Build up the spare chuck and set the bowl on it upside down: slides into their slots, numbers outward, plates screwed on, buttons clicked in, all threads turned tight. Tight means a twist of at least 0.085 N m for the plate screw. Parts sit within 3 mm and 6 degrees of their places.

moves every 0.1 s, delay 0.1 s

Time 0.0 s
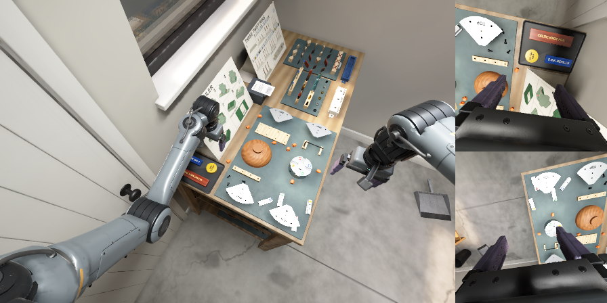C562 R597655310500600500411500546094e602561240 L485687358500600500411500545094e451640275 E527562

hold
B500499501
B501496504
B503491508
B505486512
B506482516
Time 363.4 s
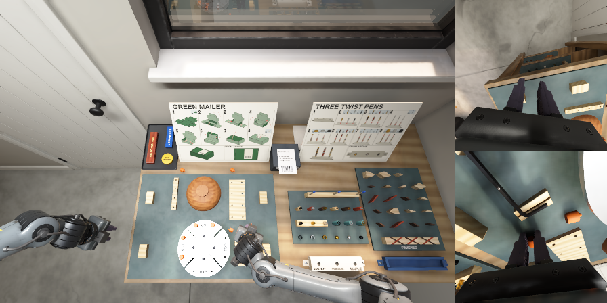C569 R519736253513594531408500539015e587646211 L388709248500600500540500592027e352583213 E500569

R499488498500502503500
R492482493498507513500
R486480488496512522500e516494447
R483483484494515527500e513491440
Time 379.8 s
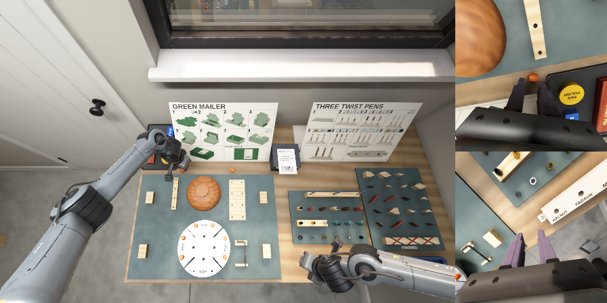C569 R566712224500600500589500454027e634600219 L445731318500600500408500539027e413627259 E500569

L499510500500499501500
L500513500
L500514501
L500512500
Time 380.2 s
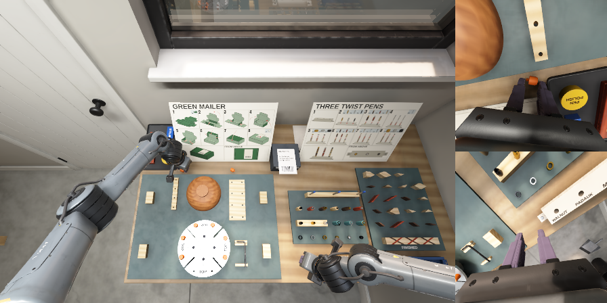C569 R566712224500600500589500454027e634600219 L445737318500600500407500538027e417628260 E500569

L500508500
L500504500
hold
L500501500501499500473
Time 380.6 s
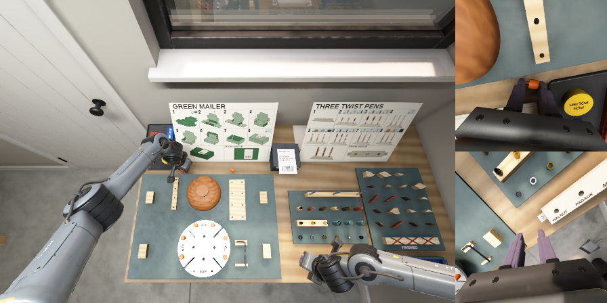C569 R566712224500600500589500454027e634600219 L445739318500600500408500538027e419628261 E500569

hold
L500501501500500500500
hold
hold
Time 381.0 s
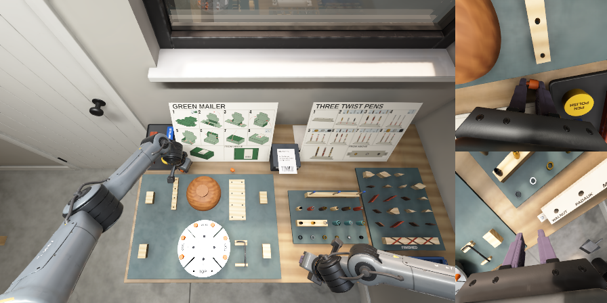C569 R566712224500600500589500454027e634600219 L445739318500600500407500538021e419628261 E500569

hold
L499496500
L499488500
L492482495
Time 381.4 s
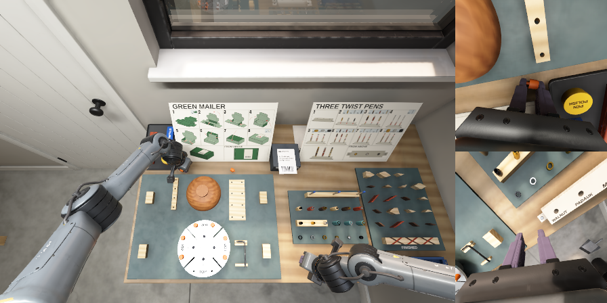C569 R566712224500600500589500454027e634600219 L445736318500600500407499538021e416628260 E500569

L480479488
L467483480500501500500e456496483
L459491476
L464503478499501499500
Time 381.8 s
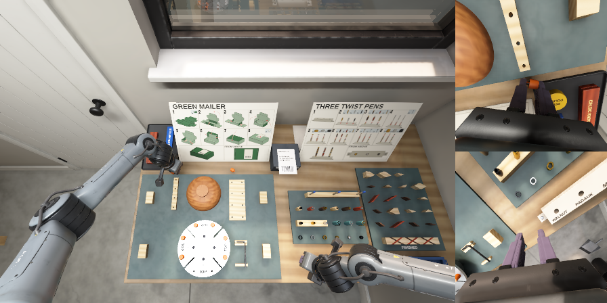C569 R566712224500600500589500454027e634600219 L432729311499600501408499539021e398627252 E500569

L477516485
L490519494500501500500
L497514498
L499507500
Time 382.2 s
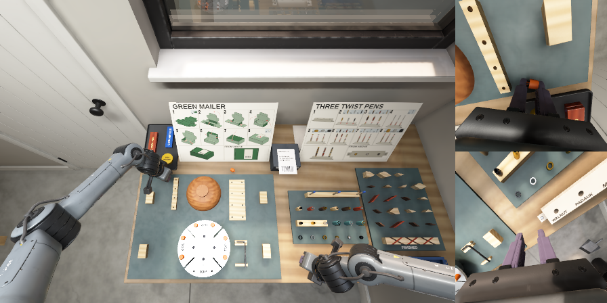C569 R566712224500600500589500454027e634600219 L426736306500600500408500540021e396628249 E500569

hold
L500501500
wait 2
L500501500500500500510
L500501500500500500506
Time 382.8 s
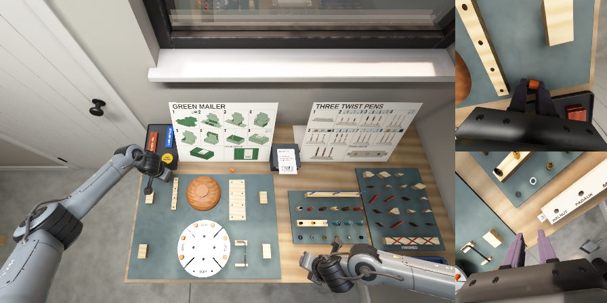C569 R566712224500600500589500454027e634601219 L425736306500600500408500540021e397628249 E500569

hold
hold
L501497500
L500491500
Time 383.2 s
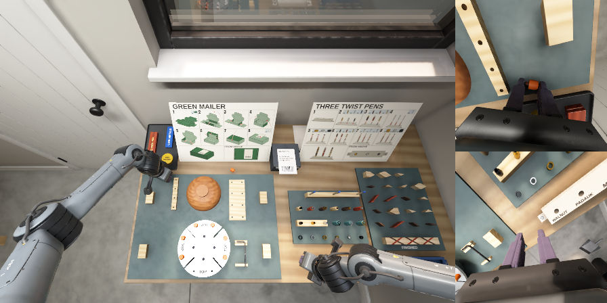C569 R566712224500600500589500454027e634601219 L426736306500600500408500540027e396628249 E500569

L499484500500503500500
L498480500500510499500
L499482500499520497500
L498490499499530495503
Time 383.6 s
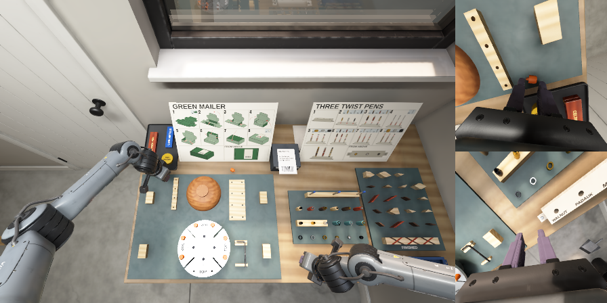C569 R566712224500600500589500454027e634600219 L425728306502600500416502554027e392624249 E500569

L498495499499537494500
L497496498500540494500
L497496499501541493500
L496496499502542493500
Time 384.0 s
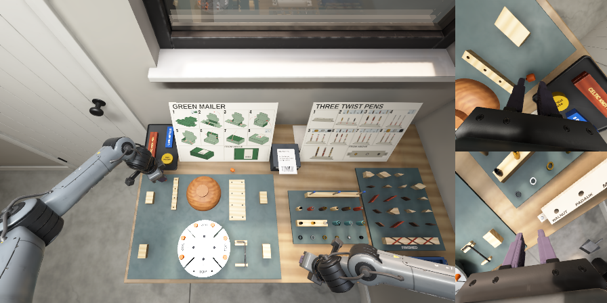C569 R566712224500600500589500454027e634600219 L424726306510599496461508592030e389620251 E500569

L497496499503541492500
L498496499504541492500
L497497499504537493500
L497499499504530494500
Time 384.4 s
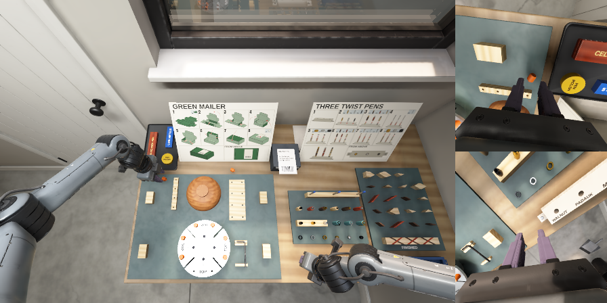C569 R566712224500600500589500454027e634600219 L423725305518598493521503598030e387616254 E500569

L499504499503520495500
L499511500501510497500
L500511500
hold
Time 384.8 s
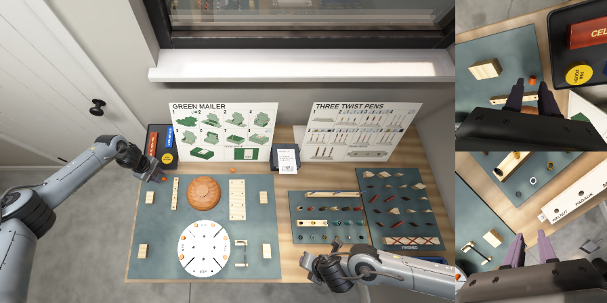C569 R566712224500600500589500454027e634600219 L422728305521597491539500592030e389616255 E500569

L500501500
hold
hold
L500505501500501501500
L501510502
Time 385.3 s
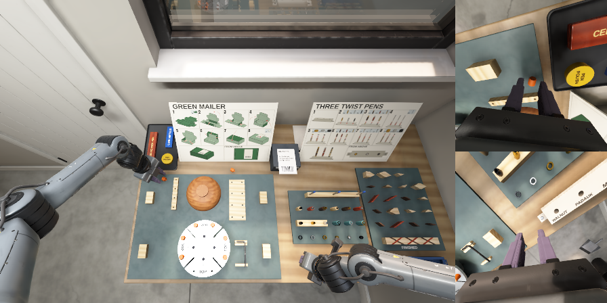C569 R566712224500600500589500454027e634600219 L422729305521597491539500592030e390617255 E500569

L502514502
L500516501
L500513500
L500508501500500500471
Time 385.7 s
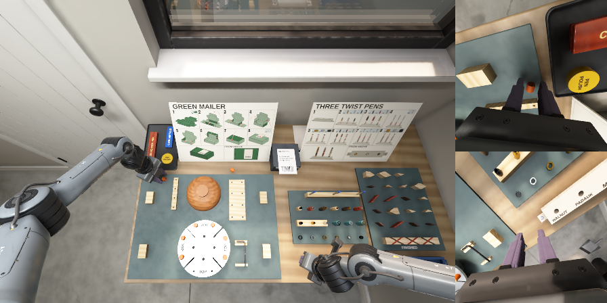C569 R566712224500600500589500454027e634600219 L423735306521597491540500592030e395620257 E500569

hold
L499502500
hold
hold
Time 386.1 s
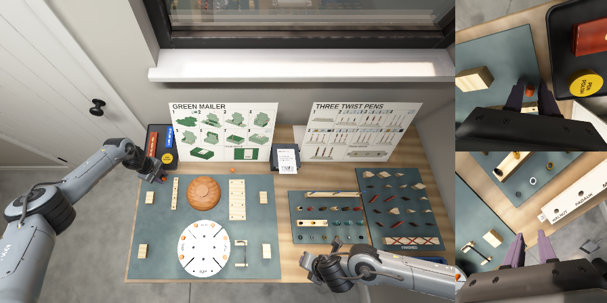C569 R566712224500600500589500454027e634601219 L423736306521597491540500592024e396620258 E500569

hold
L500501498
L500495497501501500500
L502489493502503499500
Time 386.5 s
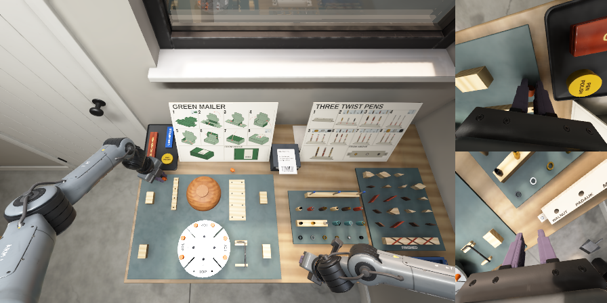C569 R566712224500600500589500454027e634601219 L423735306521597491540500592016e394620257 E500569

L508485483507510495500
L515484472513518491500
L519484459519524488500e451490450
L524482452524529487500
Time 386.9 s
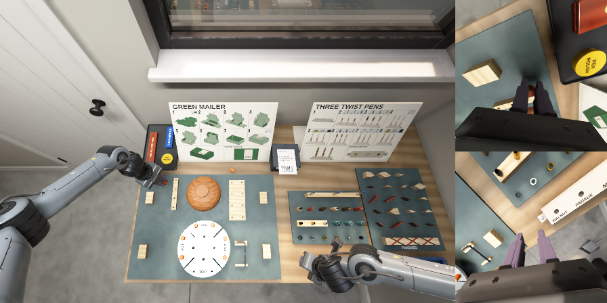C569 R566712224500600500589500454027e634600219 L427729297528596500557483581016e377616242 E500569

L527481447528531488500
L528479446530530488500
L528479446532529490500
L527479447534527493500
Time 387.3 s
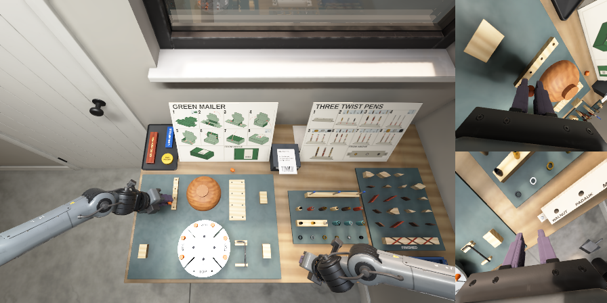C569 R566712224500600500589500454027e634601219 L439721274549585521578447534016e363608222 E500569

L526479446536525495500
L525479446537524496500
L525479446538522498500
L526478446540520499500
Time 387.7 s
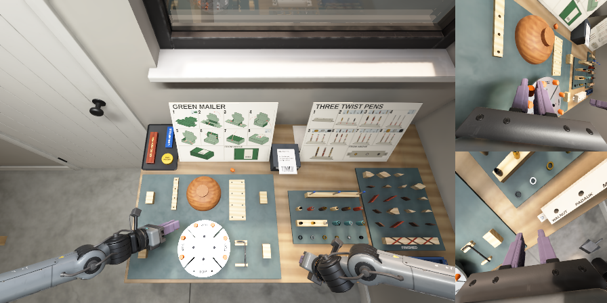C569 R566712224500600500589500454027e634601219 L450711251565565540576441473016e360607209 E500569

L526478445541517501500
L524479446541515502500
L522482451537511502500e517525483
L518487459532508502500e519526486
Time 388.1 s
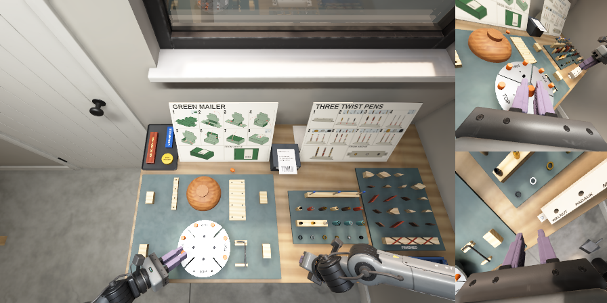C569 R566712224500600500589500454027e634601219 L461702228576538553564473428016e365616199 E500569

L514502470524505502500
L509520481515503502500
L505531491508502501500
L502535496
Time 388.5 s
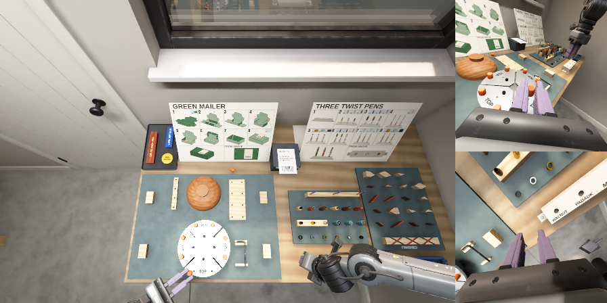C569 R566712224500600500589500454027e634601219 L466706216579523557559499419016e375627193 E500569

L501530498
L500522499
L499513501
hold
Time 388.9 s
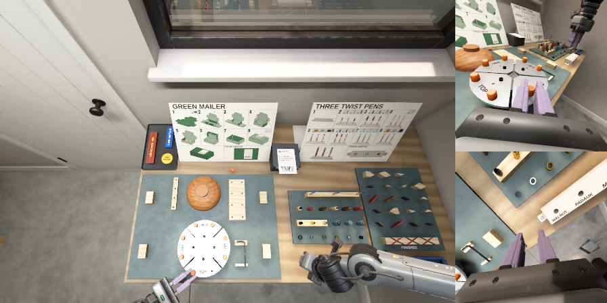C569 R566712224500600500589500454027e634601219 L466717216579522557559500419016e382632191 E500569

hold
L500500500501500500500
L500501500
L500501500502500499500
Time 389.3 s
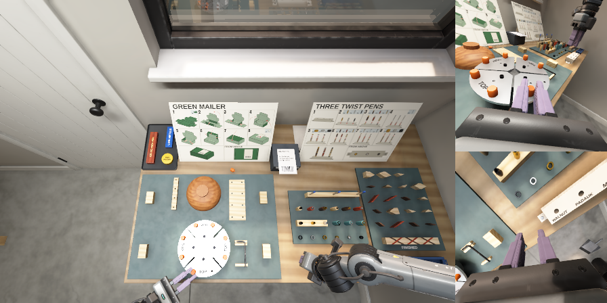C569 R566712224500600500589500454027e634601219 L466718216579522558559501419016e382633190 E500569

L500502500
L500502501
L500503501
L500504501
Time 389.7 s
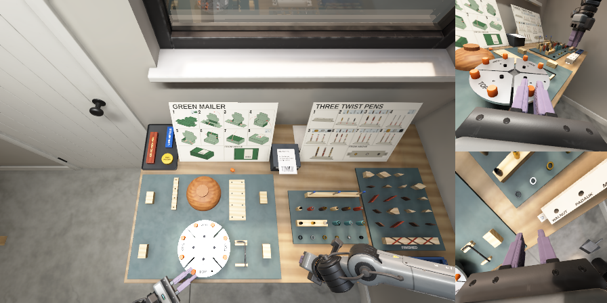C569 R566712224500600500589500454027e634601219 L466718216579520558559501419016e384634190 E500569

L500505501
L500506501
L501507501
hold
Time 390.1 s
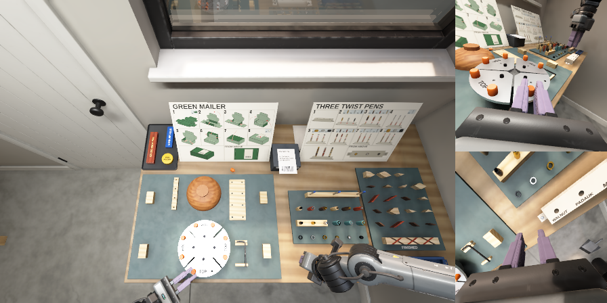C569 R566712224500600500589500454027e634601219 L466719216579519558559501419016e385635189 E500569

hold
L500503500500500501500
L500501500500500500511
hold
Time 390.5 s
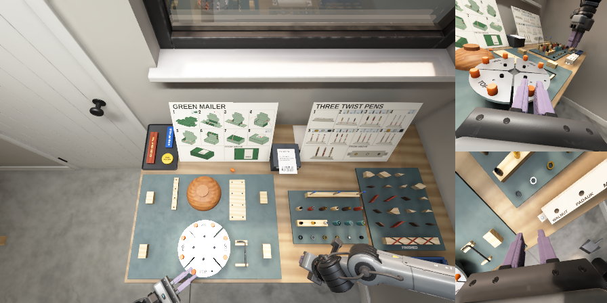C569 R566712224500600500589500454027e634601219 L466719216579518558559502419016e386635189 E500569

hold
hold
L500498500
L500491500
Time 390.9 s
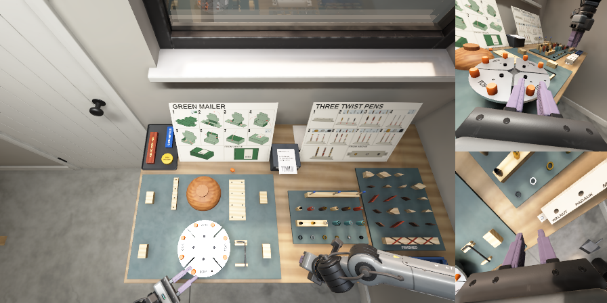C569 R566712224500600500589500454027e634600219 L466719216579518558559501419027e385634189 E500569

L500484500
R500500500 L500481500
L500482500
L500489500
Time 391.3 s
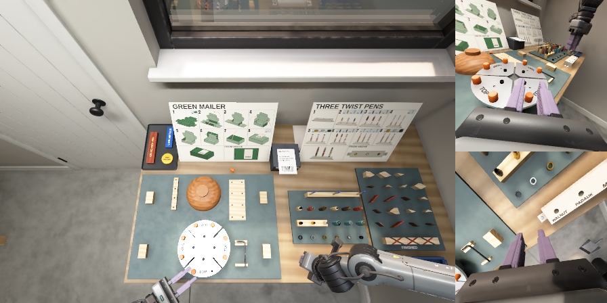C569 R566712224500600500589500454027e634600219 L466712216579519558559501419027e379630191 E500569

L500496500
hold
hold
B500499500
B500492500
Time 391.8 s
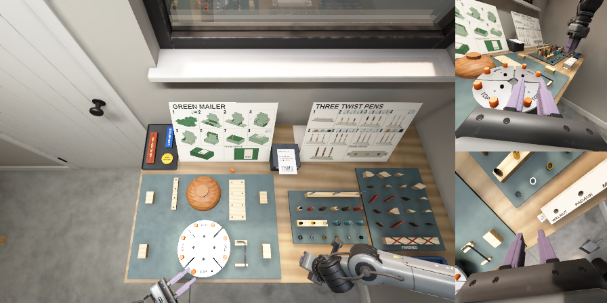C569 R566712224500600500589500454027e634600219 L466710216579518558559501419027e379630191 E500569

B500479500
B500464500
B500452500
B501444500
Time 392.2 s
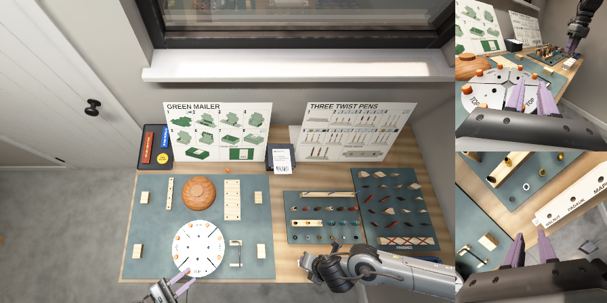C568 R576712229500600500589500455027e647600225 L476710219579518559560501420027e392629194 E500569

B501442500
B501444500
B500450500
B500461500
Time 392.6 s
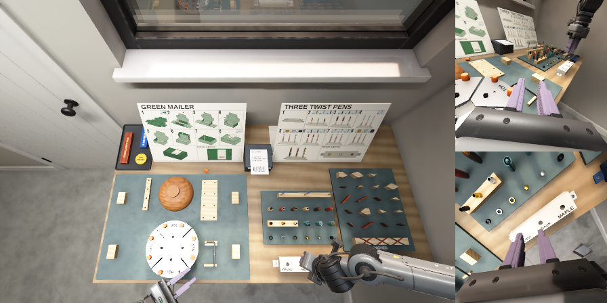C568 R576711228500600500589500455027e646600224 L475710219579518559559501420027e390629194 E500569

B500475500
B500489500
L497500500
hold
